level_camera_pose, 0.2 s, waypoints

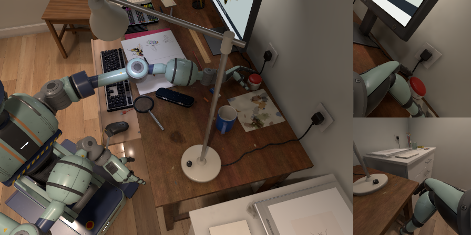R -145 914 359, 50 82 27, 47 0 -88, 62, tips 15 -6 124, 15 100 125, 6 44 74, -10 40 66. L 361 897 813, 88 29 -38, -39 -1 -92, 96, tips 15 12 123, 23 -101 126, 6 -106 125, -10 -40 66. Camera 1691, 1 83 55, 100 -1 0
R464729340550582527547500412062t500500500i500500500m500500500r500500500 L590724453588529462461499408096t500500500i500500500m500500500r500500500

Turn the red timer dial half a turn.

R464729340551582527548500412063i500499500r500501499 L593724451588529462460498408096i501496499
